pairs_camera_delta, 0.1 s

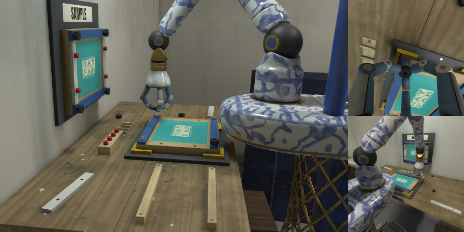R -60 -21 1257, -3 96 26, 95 11 -29, 21, tips 0 -19 132, 15 8 132, -16 9 132. Base. Camera 384, 3 -96 -27

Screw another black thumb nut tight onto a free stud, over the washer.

position x=-1 y=+5 z=+2 rotation rx=-0.1 ry=+0.1 rz=-0.5 grip=-15 thumb thumb_x=+0 thumb_y=+6 thumb_z=-3 index index_x=-7 index_y=-5 index_z=-4 middle middle_x=+7 middle_y=-5 middle_z=-5 | base forward=+0 left=+0 turn_left=+0.0
